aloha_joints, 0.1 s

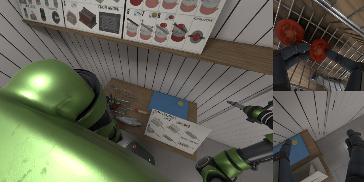R joints 21 23 122 49 -104 94, 626 -320 1332, 66 -11 -74, -17 -99 0, 126, tips 0 -75 146, 12 74 147, -12 74 147. L joints 66 -6 94 41 -98 71, 292 494 924, 9 4 -100, 73 -69 3, 32, tips 0 25 129, 12 -24 130, -12 -25 130. Torso joints 827. Base. Camera 91 44 1822, 46 35 -82, 60 -80 0
[1.151, -0.097, 1.638, 0.721, -1.706, 1.240, 0.26, 0.000, 0.025, 0.129, 0.012, -0.024, 0.130, -0.012, -0.025, 0.130, 0.359, 0.407, 2.125, 0.850, -1.819, 1.640, 1.00, 0.000, -0.075, 0.146, 0.012, 0.074, 0.147, -0.012, 0.074, 0.147, 0.827, 0.000, 0.000, 0.000]

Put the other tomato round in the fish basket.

[1.152, -0.096, 1.625, 0.720, -1.695, 1.229, 0.28, 0.000, 0.027, 0.129, 0.012, -0.026, 0.130, -0.012, -0.027, 0.130, 0.359, 0.407, 2.125, 0.850, -1.819, 1.640, 1.00, 0.000, -0.075, 0.146, 0.012, 0.074, 0.147, -0.012, 0.074, 0.147, 0.827, 0.000, 0.000, 0.000]
